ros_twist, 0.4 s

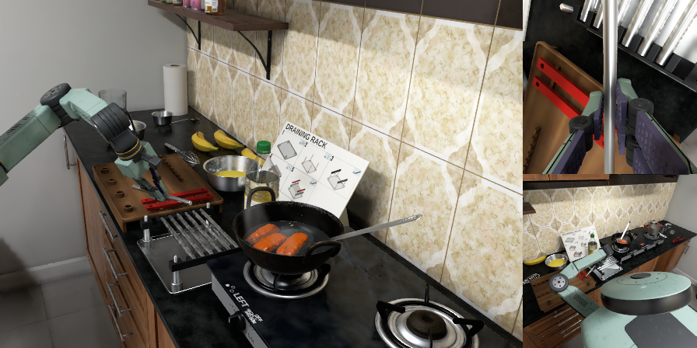R 685 -155 129, 46 14 -87, -77 -43 -48, 11. Base. Camera 364 -1334 699, 43 81 -39, 89 -46 4

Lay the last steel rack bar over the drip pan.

twist: {linear: {x: -0.057, y: -0.284, z: -0.012}, angular: {x: 0.25, y: -0.26, z: -0.71}}
gripper: {position: 0.006}
cmd_vel: {linear: {x: 0.000, y: 0.000}, angular: {z: 0.000}}
